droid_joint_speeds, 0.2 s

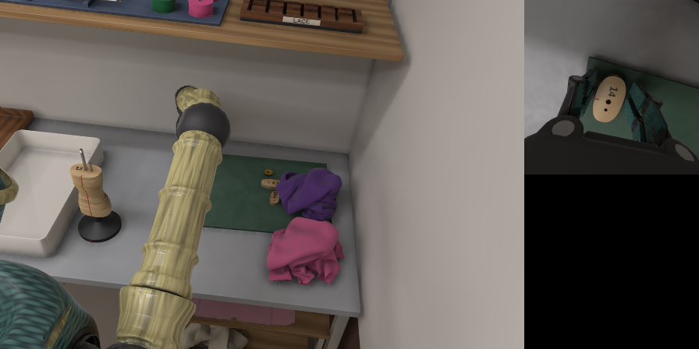R joints 111 1 26 55 -28 -61 18, 976 -58 28, 0 1 -100, 8 -100 0, 57. Torso joints 562. Base. Camera -204 -415 1058, 74 6 -67, 15 -99 8

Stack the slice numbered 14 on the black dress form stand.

[0.00, 0.00, -0.01, 0.00, 0.01, 0.00, 0.04, 0.67, 0.000, 0.000, 0.000, 0.00]
